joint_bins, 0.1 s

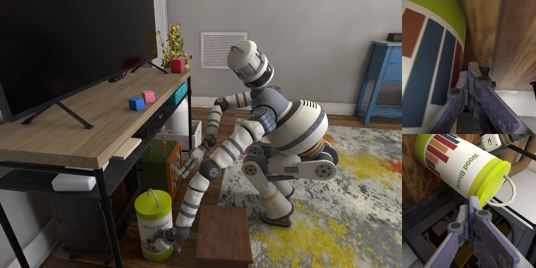R joints 126 -8 62 85 4 30 -28, 481 264 332, 37 78 -50, -27 61 75, 0. L joints 102 42 7 36 109 -43 -128, 524 552 112, 70 -2 -71, -5 100 -7, 0. Torso joints 25. Camera 40 1196 1046, 31 -85 -43, -94 -34 0

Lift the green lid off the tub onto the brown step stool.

128 128 128 128 128 128 128 0 133 128 130 138 132 129 118 3 128
